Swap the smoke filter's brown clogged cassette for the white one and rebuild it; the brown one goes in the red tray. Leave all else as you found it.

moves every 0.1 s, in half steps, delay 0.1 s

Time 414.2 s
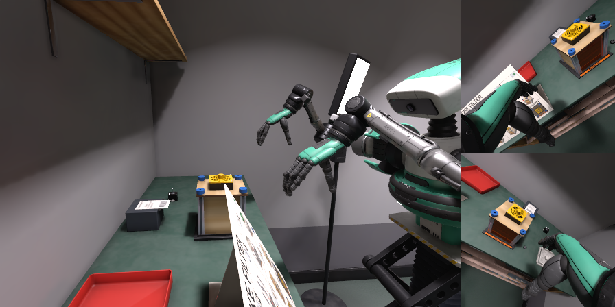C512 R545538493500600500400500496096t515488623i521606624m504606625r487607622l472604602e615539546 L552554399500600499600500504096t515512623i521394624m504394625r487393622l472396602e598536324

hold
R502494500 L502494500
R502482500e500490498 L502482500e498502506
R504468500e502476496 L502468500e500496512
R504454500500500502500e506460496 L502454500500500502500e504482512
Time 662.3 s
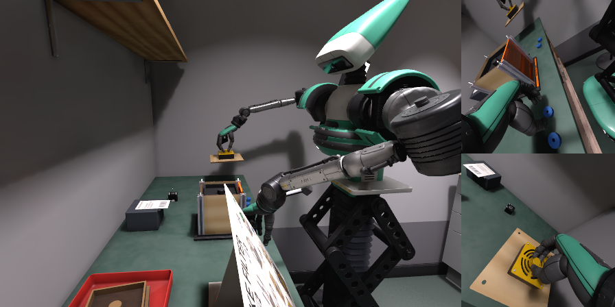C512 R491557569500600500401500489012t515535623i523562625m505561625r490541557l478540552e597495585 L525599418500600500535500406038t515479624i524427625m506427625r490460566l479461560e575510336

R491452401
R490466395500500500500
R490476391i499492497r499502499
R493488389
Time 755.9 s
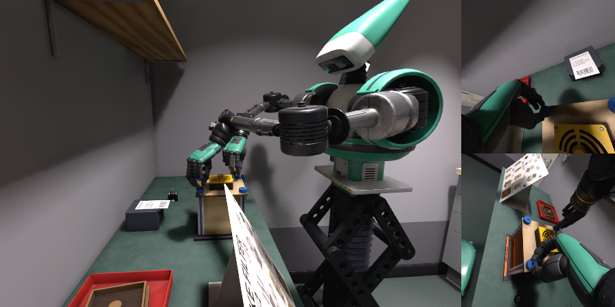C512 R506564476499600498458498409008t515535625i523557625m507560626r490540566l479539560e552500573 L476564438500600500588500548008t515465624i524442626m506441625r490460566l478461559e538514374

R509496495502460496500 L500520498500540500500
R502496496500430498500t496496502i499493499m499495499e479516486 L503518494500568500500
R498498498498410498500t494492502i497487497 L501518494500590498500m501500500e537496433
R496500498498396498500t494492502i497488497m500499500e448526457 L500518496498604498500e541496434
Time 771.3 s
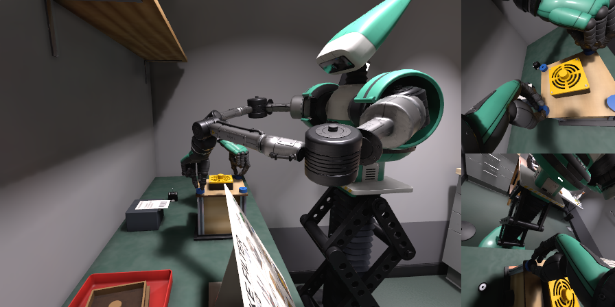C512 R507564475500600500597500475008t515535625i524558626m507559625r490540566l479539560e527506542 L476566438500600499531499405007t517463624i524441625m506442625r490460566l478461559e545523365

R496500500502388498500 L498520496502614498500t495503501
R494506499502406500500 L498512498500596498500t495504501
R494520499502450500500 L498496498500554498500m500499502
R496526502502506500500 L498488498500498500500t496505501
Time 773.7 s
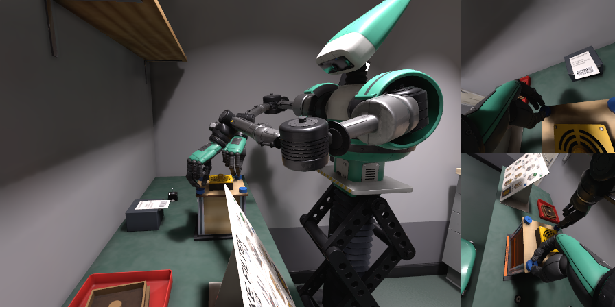C512 R506564476498600499458499409007t514534625i523555624m506558625r490540566l479539560e552502573 L476564438500600500587500549008t515465625i524442625m507441625r490460566l478461559e539521375

R502496496500474496500t504506498i503517504m500508504 L496526498500528500500
R500498496500440496500t500499500i500497499 L500518496500560498500m500499501
R498498498500418498500t498496501i499489497m500497498 L500518496498582498500e532494437
R496498498498402498500t497495501i498488497m500493497e455526464 L500518496498598498500t499498499m500497502e539490433
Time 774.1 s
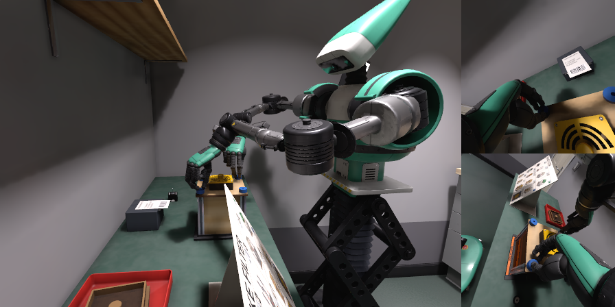C512 R507564476500600501484501401013t517539623i525568628m506566629r490540566l479539560e549503570 L476566438500600500597500523008t517466625i524442625m506443624r490460566l478461559e542521367

R496498498498392498500t498497501 L500518496500608498500t498498499e538492439
R496500498498394496500m500496499 L498518496502608500500e530494455
R496498498498400498500 L501516494502600500500m500496503e519490472
R496498500498404498500 L501516494500596500500t497497499e507496491
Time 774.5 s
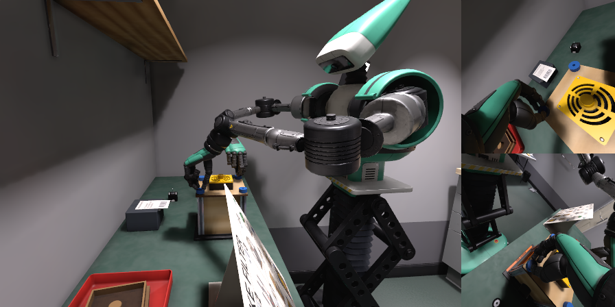C512 R507564475500600500554500416008t515535624i524559625m506559626r490540566l479539560e537508559 L476566438500600500587500450008t517466624i524441625m506443624r490460566l478461559e548518358

R494500499500406498500 L499516494500594500500e495508508
R496500500502406498500e453494423 L498516496500594498500t497499500m500495504
R496500500502402500500 L498516496500598498500t498499500m500494504
R494498499500396500500e467488427 L500518496500604498500i499502500
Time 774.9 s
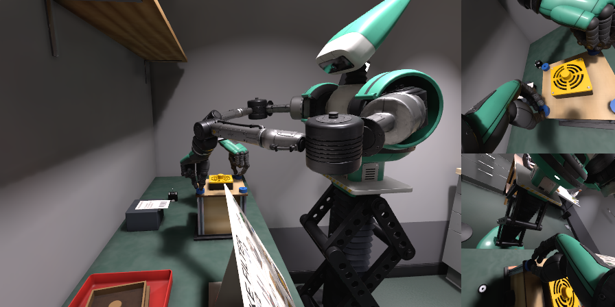C512 R507563475501600500595499469008t515535624i524559625m506558626r490540566l479539560e528507544 L476566438500600499537500407006t514464624i524440626m506444624r490460566l478461559e545519363

R496500500500392500500e471474427 L500518496500610498500t501501501m501492504
R496502500502396500500e476466431 L502516496498608498500
R496514502504432500500 L502502496498572500500i500504499m501492504
R496526502504480500500 L502490496498522498500t501500500m501492504
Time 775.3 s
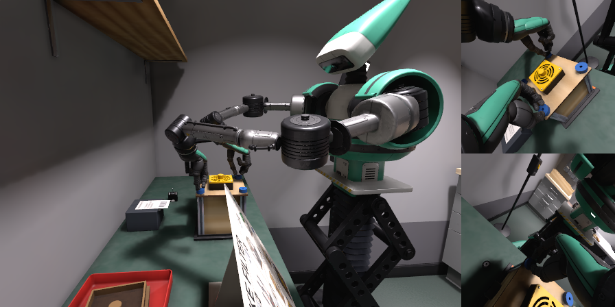C512 R507564475500600499591500541008t515535624i524559625m506558626r490540566l479539560e523503532 L476566438500600501465500406008t514464625i523440626m506444625r490460566l478461559e536518379

R498522502502540502500 L500488496498460498500m501492503
R498522500502588504500e514514546 L498494500498412500500i500501500m500498500
R496522500502610504500m500502501e522512564 L496500498500390500500i500499500m499504498
R496522500502612502500m500503501e531512575 L498498500502390500500m499505497
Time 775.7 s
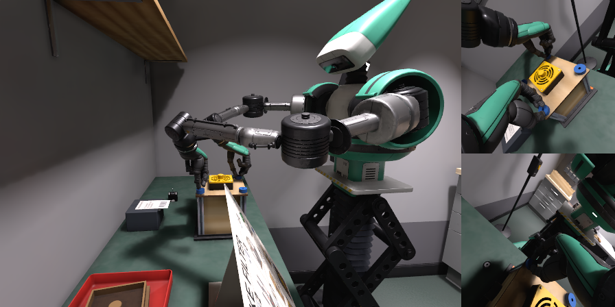C512 R507565475500600501600500507007t515534625i523557624m506556624r490540566l479539560e526504539 L476564437500600498500498400010t515464625i524443625m507436628r490460566l478461559e542519366

R498522502500606502500i500503502m500504502e537512578 L498500502502396500500m500504498
R498522502500598502500t500502500e541506574 L498498502502404502500i500499500m500502499
R500524502502598502500m500505502e547504575 L500500502502406500500e516504479
R500524502502602502500t501503499i501506502e553502575 L498500502502402500500e506542505
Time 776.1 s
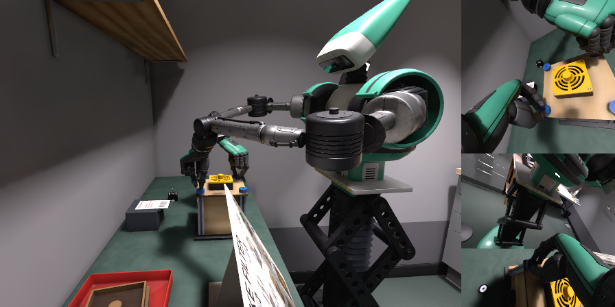C512 R506565475500600500579500439007t514533625i523555624m506556624r490540566l479539560e534504554 L476564437500600499567499426008t515464625i524442625m506441625r490460566l478461559e548516357

R498524502502606502500m500506502e559502572 L496504500500396500500
R498524502502608500500t502504499i502509503e562492566 L494498499500392500500e478524538
R500526504502608500500t502505499i502510503m501506503e559486558 L496498502498392500500
R502526504502598500500i502511504e546488541 L498504502498402500500
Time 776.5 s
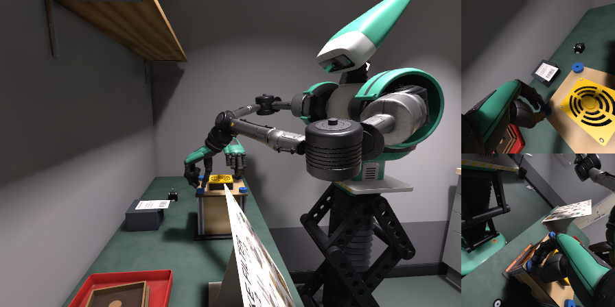C512 R506565475500600500515500401009t514533625i523553624m506560625r490540566l479539560e546502567 L476564437501600501600500491008t515464625i524442625m506441625r490460566l478461559e545523364

R502524504502588500500t503506499i502512504m500498500 L496500500498414500500
R502520502500574500500i502513504m500497499 L496506500498428500500
R504506500500544500500t504507498i503514504 L498522500498458498500
R504496500500506498500i503515504m500498499 L500528500498496498500
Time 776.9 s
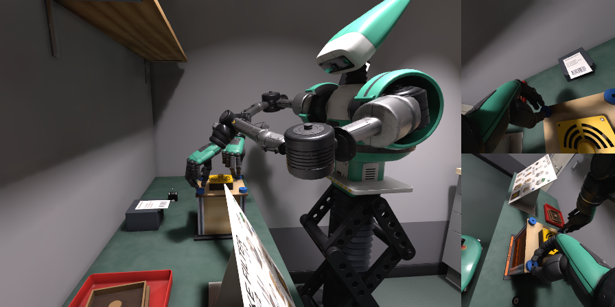C512 R506564476500600499459499409008t513534625i523554624m507560626r490540566l479539560e551500572 L476565438499600501589500546008t515464625i524442625m506441625r490460566l478461559e540525375

R504496496500462498500 L498520498498538498500
R500498496500432498500t500501500i500501500 L501520494498566498500e525494448
R500498496500414498500t499497501i499493498m500496498e468522475 L501520494498584500500t501501500e532490437
R496498498498402500500t498496501i498492498m500499499 L498520496498598500500t499502500
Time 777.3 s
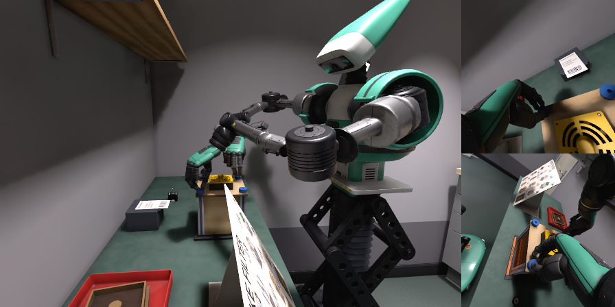C512 R507564476501600500489501401008t517539623i525566627m506558625r490540566l479539560e548501569 L476566438500600501598500518006t517463624i524442625m506442625r490460566l478461559e544523366

R496500500498396498500i499494499 L498520496498606498500
R494498499498396498500 L499520494498606498500t496504501
R494498499498398498500m500501501e440506430 L499518494500602500500t495505501m501498501
R494500499500400498500 L499518492500600500500t494506502
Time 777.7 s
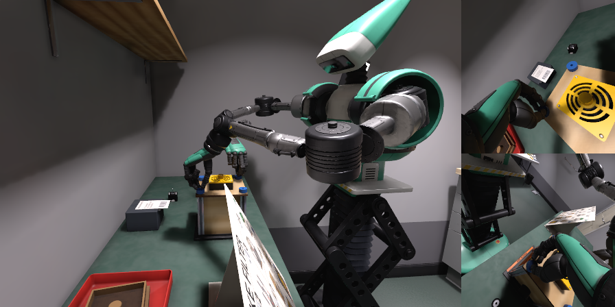C512 R507564476500600500558500419007t515535624i524558626m506558625r490540566l479539560e536505557 L476566438501600500585499447004t519462623i524442625m506443624r490460566l478461559e548522359

R494500499500402500500 L499518492500598500500t493506502m501497502
R494500499500400500500e455498421 L499518494500600500500t493507502
R494500499502396500500 L497520494500606500500t492508502m500498502
R494498499502392500500e465490420 L497520494500612500500t492509502
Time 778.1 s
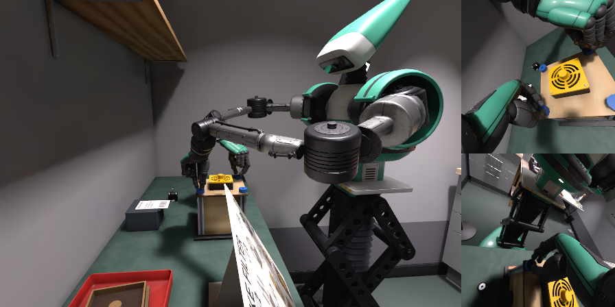C512 R507563475500600499597500477008t515535624i524558626m506559626r490540566l479539560e527506542 L476566438500600499530499405005t518462624i524442625m507442625r490460566l478461559e544523365

R494500499502388500500 L497520494500616498500t492509502
R492508499502410500500 L497510494500592498500m499498501
R492524499502454500500 L496496496500548498500t493510501
R496528502504510502500 L496490496500490500500t497505500e504492484
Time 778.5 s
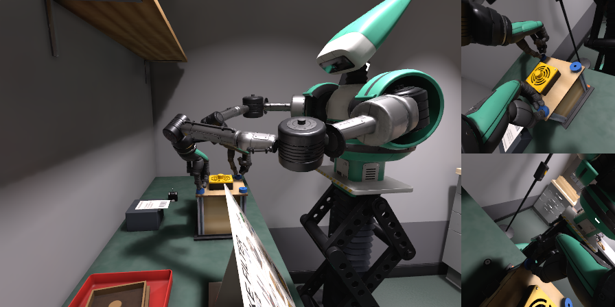C512 R507565475501600499590500544008t515535624i524558626m506559626r490540566l479539560e523506532 L476566438500600500462500408012t511468625i524441625m506441625r490460566l478461559e536520381

R498524502504568504500 L498490498500434500500t504497499e531504427
R496524500502602504500i500501500 L498496498500400500500t505495499m500501499e548510402
R496524500500612502500 L498500500502390500500
R496524502500610502500i500503501 L496500502502390500500t502497500
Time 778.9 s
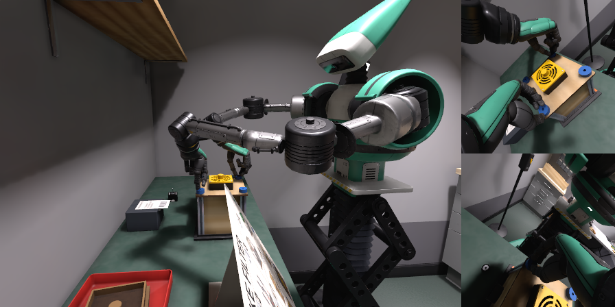C512 R507565475501600501600499497006t515535624i523556624m506556624r490540566l479539560e527508541 L476564437500600498510498400011t514467624i524441625m506441625r490460566l478461559e544521365

R496522502502608502500t500501500i500504501e543512580 L498498502502396500500
R498524502502606502500m500504502e549502581 L500498502502398500500e523510474
R498524502502606504500t501502500i501506502e556498582 L500500502502396500500e512534497
R500524502502610502500m500505503e563500578 L498502502502392500500m500501500
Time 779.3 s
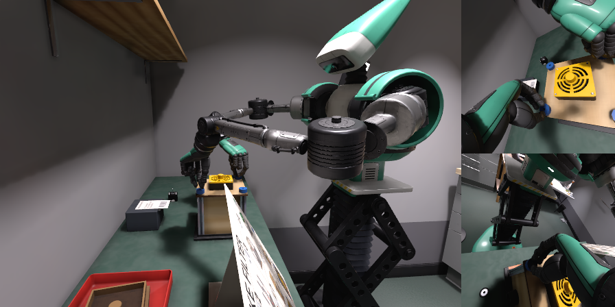C512 R506565475501600500571500429006t514534624i523555624m506555624r490540566l479539560e536507557 L476564437501600499575499434008t515465624i524441625m506441625r490460566l478461559e549523358

R500524502502614500500i501507503m500506503e565492573 L494500501500388502500
R502524502502614500500i501508503 L494500501498388500500
R502524502502604500500t503504500i501509504m501507504 L496502500498396500500
R502524502502592500500i502511504m501508504 L498498500498408500500
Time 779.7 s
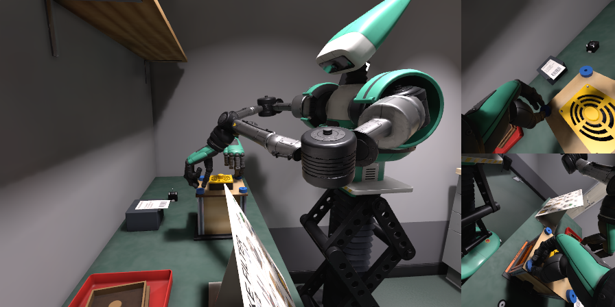C512 R506565475500600500499500400006t513533625i523554623m506555624r490540566l479539560e548505570 L476564437500600501600500507008t515465625i524441625m506442625r490460566l478461559e544526367

R504520502500576500500t504505499m501508504 L498506500498426500500
R504506500500546500500t505505499i502513504m501509504 L498520500498456498500
R504496498500506498500i503513504 L498530500498494498500
R502496496500462496500t504504499i503512503 L498520498498538498500
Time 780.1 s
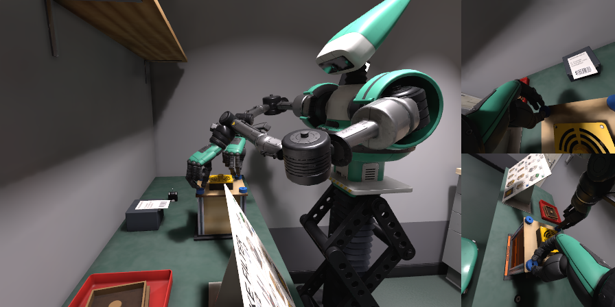C512 R506564476500600500458500409009t515536625i524560626m506559626r490540566l479539560e552504572 L476566438499600501588500548008t514465624i524441625m506442625r490460566l478461559e541528375

R500498496500430498500t500500499i500498499 L501520494498570498500e525494444
R496498496498410498500t498498500i498493498m500498499 L499520494498590498500m501499501e535490431
R494500497498396498500i498493498m499495498e450524457 L499520494498604498500e539490431
R494500499498392498500i499496499m499495498 L499520494500610500500t500501500e536492443
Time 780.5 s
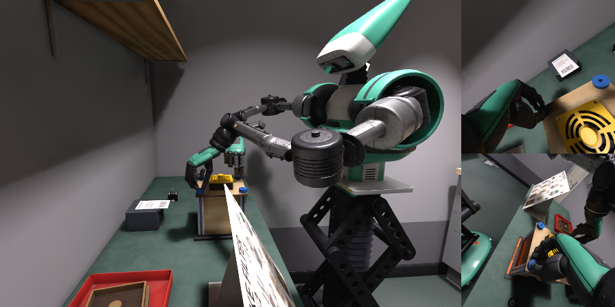C512 R507564476500600501508501400010t516537624i524561626m507563627r490540566l479539560e545506567 L476566438500600500600500499007t516464624i524441625m506442625r490460566l478461559e546525364

R496500500498394498500t499499500m500497498 L499520494500608500500
R494498499498398498500 L499520494500604500500t499501500m500498501
R494500499500398498500e445504424 L498520496502602500500
R494500499500398498500e449490421 L496520496502602498500t497502501
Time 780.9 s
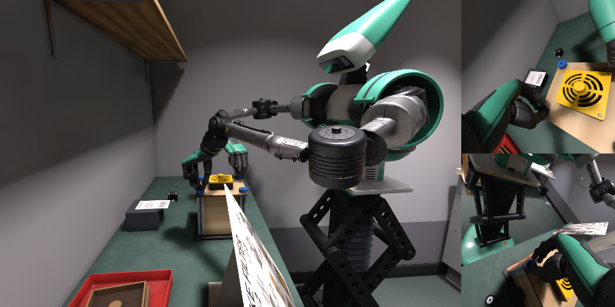C512 R507564475500600500574499433008t515536624i523559626m507559625r490540566l479539560e533509553 L476566438500600499571499430007t517464624i524441625m507443625r490460566l478461559e548524359

R496500500500396500500 L496518496500604498500
R494500499502394500500e461488420 L498518496500608500500t496503501
R494500499502390500500e469478425 L498520496502612500500m500498502
R494498499502390500500e475450427 L498520496502612498500t495504501i500502500m500498502
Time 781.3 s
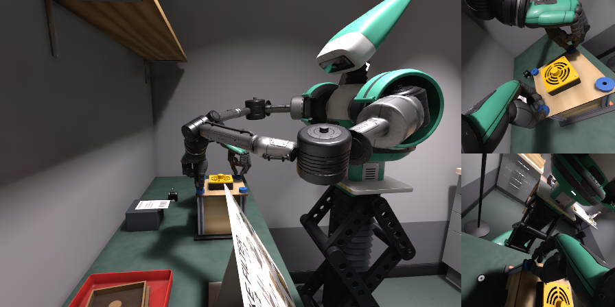C512 R507564475500600499600500503008t515535624i523559626m507559625r490540566l479539560e525506537 L476566438499600499505499400007t517463624i524441625m506442625r490460566l478461559e541523371

R494498501502422500500e485450448 L498518498502580498500
R494500501504466500500 L500518498500536498500
R496500502 Lt495505502
hold
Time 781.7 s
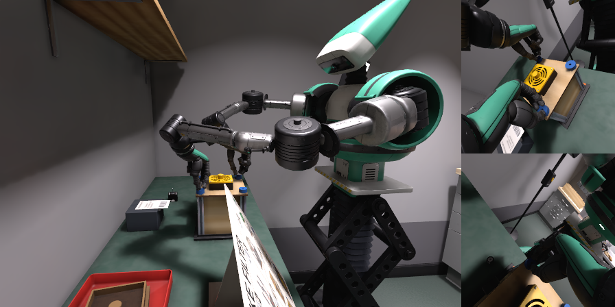C512 R507564475500600500589500546008t515535624i523559626m507559625r490540566l479539560e523500531 L476566438500600500460500408007t515464624i524442626m506442625r490460566l478461559e536521381

Lt497505501i500499500
R496502500500500500500 Lt499502500i500499500m500497503
R496506500 L496512496
R496520500 L496498496t500501500m500496503
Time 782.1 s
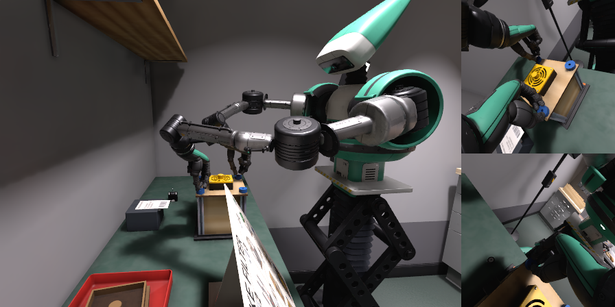C512 R507564475500600501589500546008t515535624i523559626m507559625r490540566l479539560e523500531 L476566438500600500460500408009t513466625i524442626m506443625r490460566l478461559e536521381

R498528500500518500500 L496488496500484500500
R498522498500560502500e507516529 L496490498500442500500t502499500
R498522498500596502500e517514554 L496496498500404500500t502498499m500501499
R498522498500610502500e525512571 L498500498500390500500m500502498
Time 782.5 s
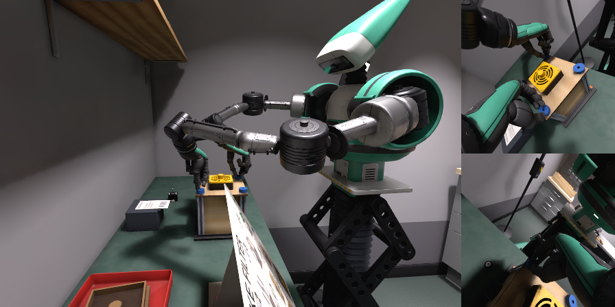C512 R507565476500600501599500511007t515535624i523557625m507558624r490540566l479539560e525502536 L476565437500600499496499400011t514466625i524442626m506439627r490460566l478461559e541523371

R498524498500610502500m499500501e531510575 L498498500502392500500m500502498
R498524500500606502500e540510582 L498500502502396500500
R496524500500604502500i501504502m500502502e547506581 L498498502502398500500e525510470
R496524502500608502500e554504582 L498504502502394500500e516540496
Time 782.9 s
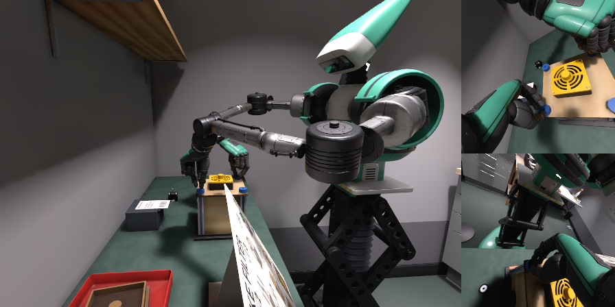C512 R507565475501600501579500439007t515533625i523555624m506556624r490540566l479539560e532502552 L476564437500600499566499425008t515465624i524442626m506441625r490460566l478461559e548523359

R498524502502612502500t500503500i501506503m500504503e562500582 L496504502502388500500
R498524502502616502500t500504500i501507503e565494575 L494500501500386500500
R498526504502616502500i501509503m500505503e561482560 L496500502498386500500
R500526504502602500500t502506499i502510503m501506503e548474541 L496500502498398500500e466512563
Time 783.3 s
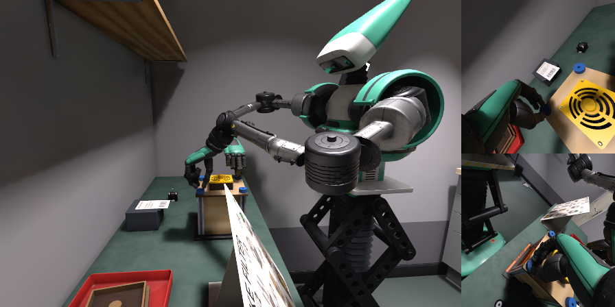C512 R506565475500600500510501400007t514533625i523553624m506555624r490540566l479539560e545499567 L476564437500600501600500496008t515465624i524442626m506441625r490460566l478461559e546528365

R500526504500586500500i502511503m501507503e532476525 L496500502498414500500e466504561
R502526502500576500500t502506498i502511503m501507503e523492516 L496508498498424498500
R502512500502550498500i502512503e513500511 L496512498498448498500
R502498500t503506498i502513503m501507503e504498502 L498528500498480498500
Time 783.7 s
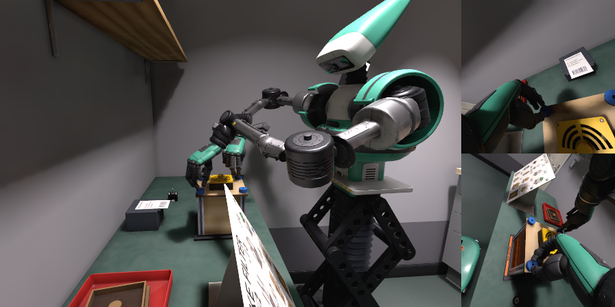C512 R506565476500600499459499409007t513534625i523555625m506558625r490540566l479539560e551495571 L476565438499600501588500547008t515465624i524442626m506441625r490460566l478461559e541529375

R502496498502480498500t503506498i502512503m501506503 L498526498498522498500
R502496496500444498500t504505499i500498500e485520491 L500518498498556498500
R500498496498424498500t500498501i499493499m499500500e477540488 L500518496498576498500t501498500e515502467
R498500498498410498500t499496501i499493498m499496498 L500518496498590498500m500498502
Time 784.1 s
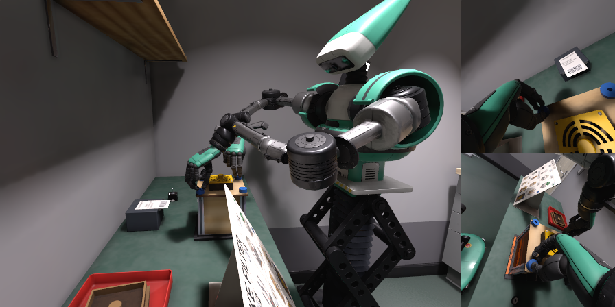C512 R507564475500600501489501401009t517539624i525562627m507563628r490540566l479539560e548499570 L476566438500600500598500518009t515466624i524441626m506443624r490460566l478461559e544529370

R496500500498398498500i499496499 L500518496500604498500
R496500500498392498500m500497498 L501518494500608498500t500498500m501497503
R496498498498392498500 L501518494500606498500
R496498500500396498500e439506422 L501518494502604498500t500498500
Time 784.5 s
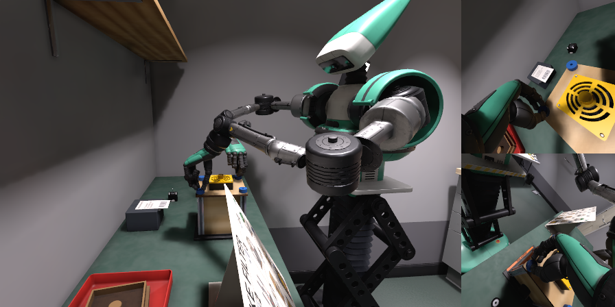C512 R507564475500600500559500420008t516536624i524559626m506559625r490540566l479539560e537504559 L476566438500600499584500446008t516465625i524441626m506443624r490460566l478461559e549527360

R496500500500398498500 L501518494502604498500
R496500500500398498500e451496419 L500518496500604498500t498498499i500501499m500496503
R496502500502392498500e458488418 L500518496500608498500
R494500501502388500500 L500518496500614498500t497499499i499502499
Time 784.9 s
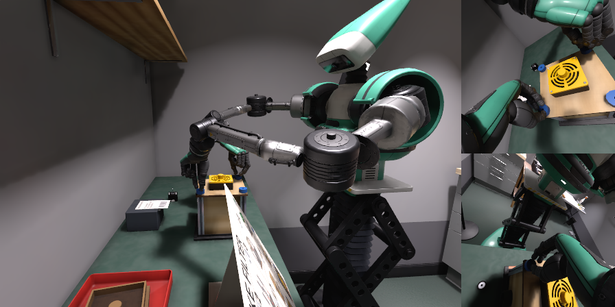C512 R507564475500600499598500482008t516535624i524558626m506559625r490540566l479539560e527504543 L476566438499600499525500403008t517464624i524441625m506443624r490460566l478461559e545527365

R494498499502386500500e473486425 L500518496500618498500t496499500i499502500m500495504
R496504500502402500500 L502512498500602498500m500494504
R496518500504444500500 L502496496500558498500i500503500
R498528502504498500500 L502488496498502498500t500501500i500503499m501493504
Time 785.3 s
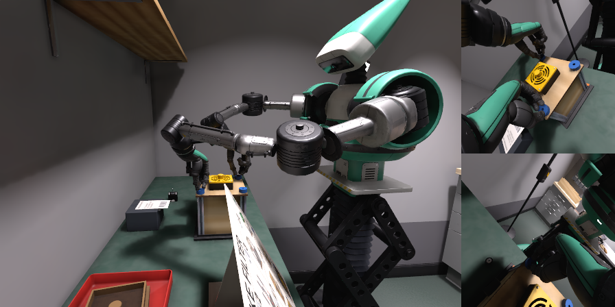C512 R507565475501600500589499545008t515535624i523558625m506559625r490540566l479539560e523503531 L476566438500600500461500408007t513464624i524440626m506443625r490460566l478461559e537523381

R498522500502556502500 L500488498498444500500t501501500i500504499m501493503
R498522500502598504500i500501500 L498496500500404500500t502501500i500501500m500501499e545518408
R496522500502614504500m500500501 L496500500502388500500i500499500m500504497
R496522500500616504500i500503501 L496500500502388500500
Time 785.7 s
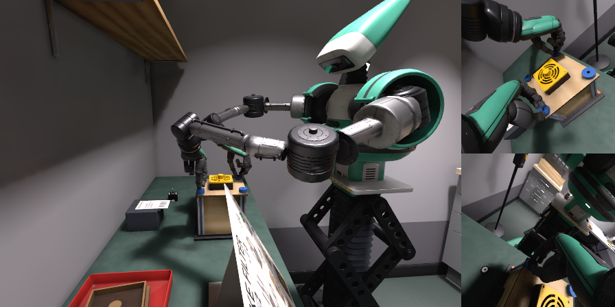C512 R507565475500600501600500491007t516535624i523556624m506557624r490540566l479539560e526505540 L476565437500600499517499401008t515465624i524443625m506440627r490460566l478461559e544525367

R498522502500612502500e542508584 L498500502502392500500i500498500
R498522502500610502500t499501500i501505502m500502502e548500583 L500500502502394500500e526528476
R498522502502610502500t499502500e556498582 L498500502502392500500e516542502
R498524502502612502500i501507503m501504503e561500576 L496500500500390500500
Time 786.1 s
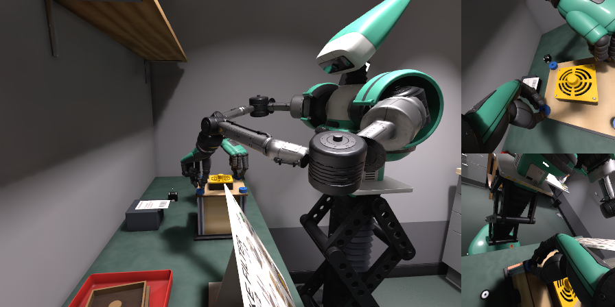C512 R506565475500600500564500423007t515533625i523554624m506556624r490540566l479539560e536505557 L476565437501600500581499442008t515465624i524441625m507441625r490460566l478461559e550530360

R500524504502612500500t500503500i501508503e564494570 L496498502500390500500
R500524504502610500500t501504499i501509503m501505503e559488558 L496502502500392500500
R500524504502602500500i501511503e550488545 L496504500498400500500
R500524504500590500500t504505499i502512504m500505503e537490530 L494500499498412500500e464498563
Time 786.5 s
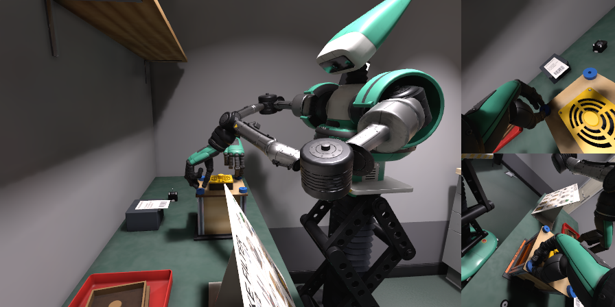C512 R506565475499600500493500400007t510533625i523554624m507557624r490540566l479539560e548502569 L476564437500600501599500514008t515465624i524441625m507441625r490460566l478461559e545532369

R500522502500578500500t506505499i502513504e524492518 L496504502498424498500
R500508502500550498500t508506499i502514504 L496516500496452498500
R498496502500516496500t507507499m500504504 L496530500496486498500
R498496502502474496500t506506499i501503501 L496526498498528498500
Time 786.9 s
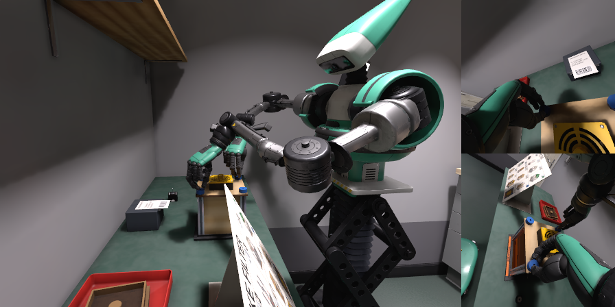C512 R507564475500600500459500409011t516537624i525566627m507560626r490540566l479539560e551500572 L476566438499600501588501547009t514465624i524441625m507442625r490460566l478461559e542533377

R498498500500438498500t501501500i499494499 L498520498498562498500
R496498498498418498500t498497500i499492498m500498498e470524477 L498520496498582498500
R494498497498404498500m500496497 L498520496498596498500
R496500498498394498500 L499520494500606498500
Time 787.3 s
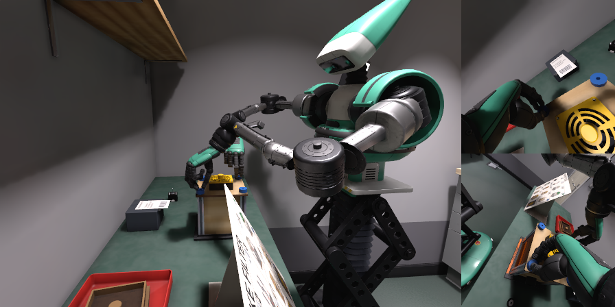C512 R507564476500600501511501401008t516537624i524559626m507560626r490540566l479539560e546504568 L476566438500600500600500495007t517464624i524441625m506443625r490460566l478461559e547531366

R496500498498390498500t499499500 L499520494500610500500
R494500497498390498500e435508423 L497520494500610500500t498502501m500498501
R494500499498392498500 L497520494500608500500t497502501
R494500499500394498500 L497518494502608500500t496503501
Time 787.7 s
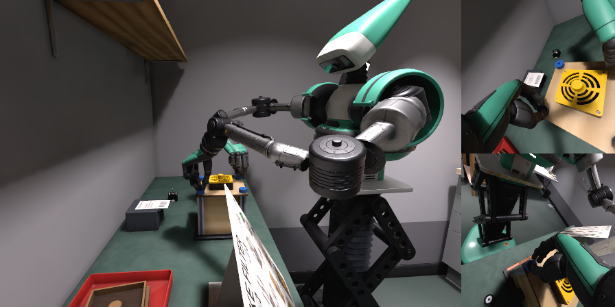C512 R507564475500600499578500438008t516536624i524559626m507559625r490540566l479539560e533506553 L476566438500600499567499426006t518463624i524441625m506442625r490460566l478461559e549528361

R494500501502392498500e454488417 L497520494502610500500
R494500499502388500500 L496520496502614500500t495504501i500501500m499498501
R494500499502386500500e467486421 L496520496500616500500t495505501m499498502
R494500499502388500500 L496518498500614498500t494506502
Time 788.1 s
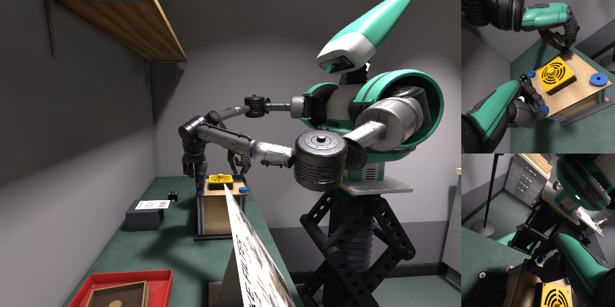C512 R507564475500600499599500512008t516536624i524559626m507559625r490540566l479539560e525505537 L476566438499600499494499400006t517462624i524441625m506442625r490460566l478461559e542527372

R494512501502422500500 L496506498500580498500
R494526501 L496492498t494507502
R496526502502528502500 L496488498500472500500
R496522502502580504500 L498490500502420500500t502499499m501500500
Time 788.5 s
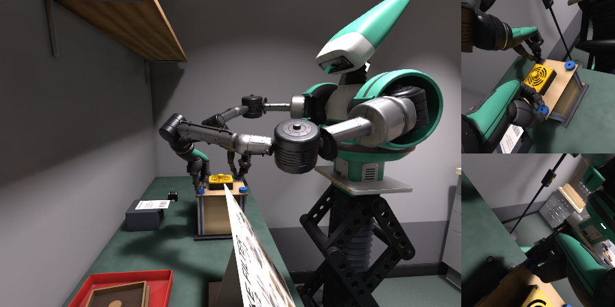C512 R507565476500600500595500531008t515535624i524557625m507559625r490540566l479539560e524505533 L476565437500600499476499403013t511468626i524442625m505440627r490460566l478461559e538524380

R496522500502610502500e522518562 L498498498502392500500t503497499m501501499e552524402
R496522498502616502500e531512575 L496500500502386500500t503497499
R496522498502614502500t501501500m499500501e537508578 L496500500502390500500m500501499
R496522498502608504500i500505502e545508581 L498500500502394500500
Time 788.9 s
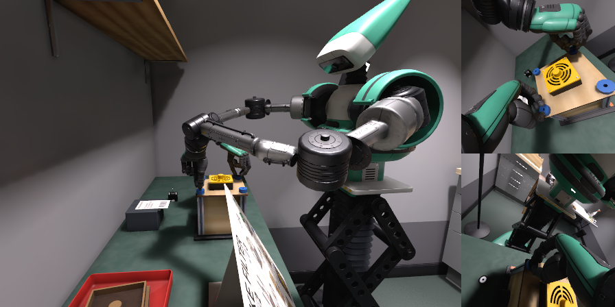C512 R507565476501600501593499462008t512533624i523554624m507559624r490540566l479539560e529507547 L476565437500600499545499411009t514465625i524442625m506441625r490460566l478461559e547527362

R496522498502606504500e551504579 L498500500502398500500
R496522500502606502500t504503501i501507503e557502578 L496502500502398500500
R496522502502608502500t506503500i501509503e561496574 L496500502500394500500
R498524502502614502500i501511504e566488571 L496500502498390500500
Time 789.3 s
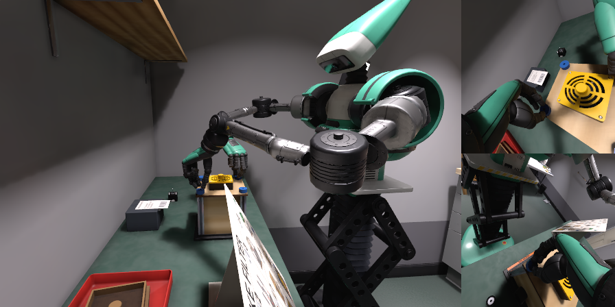C512 R506565475500600501542501409006t509534625i523552623m506558625r490540566l479539560e540506562 L476564437501600500594499465008t515465625i524442625m506442625r490460566l478461559e549526360

R500524504502612502500t510503500i501513504 L496500502498390500500
R498524504500602502500t513504500i502515505 L496498502498402500500e464504563
R496524502500590502500t511504500i502516505 L496502502498412500500
R496522500500568500500t512505499i502518505m501498499 L494502499498434500500
